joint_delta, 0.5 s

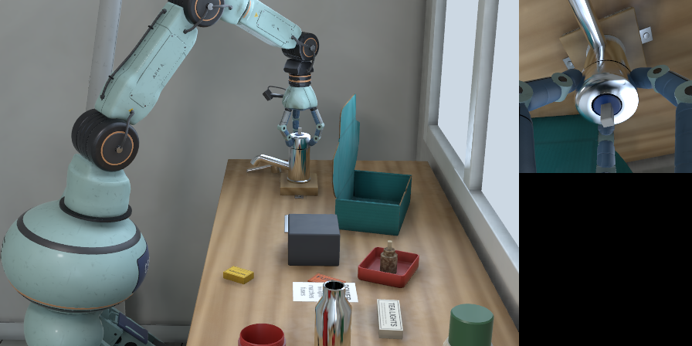R joints -34 23 87 -7 60 2, 431 295 137, 1 0 -100, 82 58 1, 50, tips 0 -32 145, 29 17 146, -28 17 145. Torso joints 184. Base. Camera 225 -1808 749, 5 95 -32, 100 -5 0

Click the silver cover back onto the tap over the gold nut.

R501510505499486501485t500535482i457473468m542475470 B500500500
